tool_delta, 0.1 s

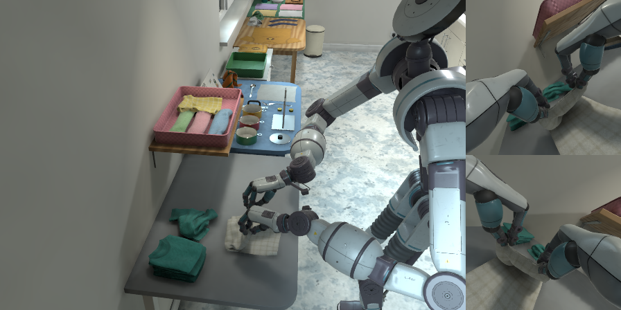R 59 1040 1180, -46 88 -11, -88 -47 -11, 0, tips 19 46 154, 30 62 155, 5 61 154. L 47 1043 1063, -40 88 24, 81 46 -36, 0, tips 19 -49 154, 31 -63 155, 6 -62 154. Base. Camera 1892, -1 56 83, 100 1 0

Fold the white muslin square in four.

R501483503497499500500t506535486i498478490m502489494 L504516504502498500500t505466485i497524489m501509495 B500500500
